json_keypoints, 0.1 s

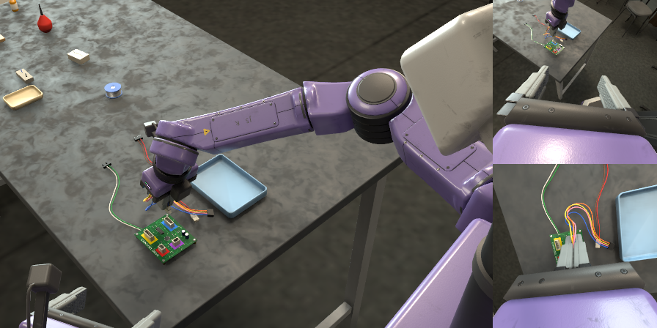R 682 -152 80, 36 -4 -93, -11 -99 0, 5. L 418 132 284, 33 -77 -55, -92 -39 -1, 94. Camera 26 303 888, 51 -53 -68, -74 -67 -2
{"right": {"points": [638.8, -147.2, 191.8, 683.7, -139.0, 80.0, 681.0, -164.3, 80.0]}, "left": {"points": [379.3, 224.3, 350.6, 365.8, 110.3, 283.7, 470.9, 154.5, 284.3]}}

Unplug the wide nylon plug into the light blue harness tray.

{"right": {"points": [639.3, -147.1, 197.7, 683.7, -141.6, 85.9, 681.6, -161.5, 85.8]}, "left": {"points": [379.4, 224.0, 350.9, 365.9, 110.1, 283.9, 471.0, 154.2, 284.6]}}
